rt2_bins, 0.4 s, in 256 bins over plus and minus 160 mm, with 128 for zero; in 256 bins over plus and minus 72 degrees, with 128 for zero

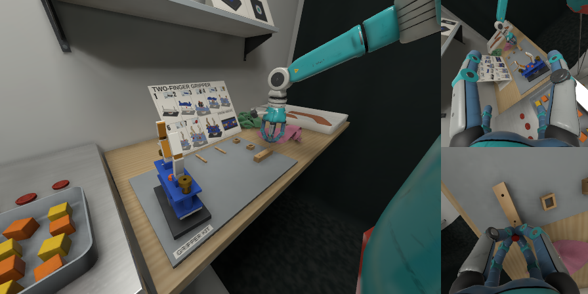R 402 -557 941, 0 1 -100, 37 -93 -1, 7, tips 0 -8 123, 10 0 123, 0 12 123, -10 0 123. L 419 93 1265, 1 -89 -46, -100 -1 0, 126, tips 0 73 123, 73 0 123, 0 -73 123, -73 0 123. Base. Head -42 28. Camera 144 -61 1183, 66 -59 -47, -67 -74 0

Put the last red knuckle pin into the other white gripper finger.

0 128 127 141 128 128 128 255 128 128 128 128 128 128 128 128 128 128 128 128 128 128 128 128 128 128 0 128 128 128 128 128 128 128 128 128 128 128 128 128 128 128 128 128
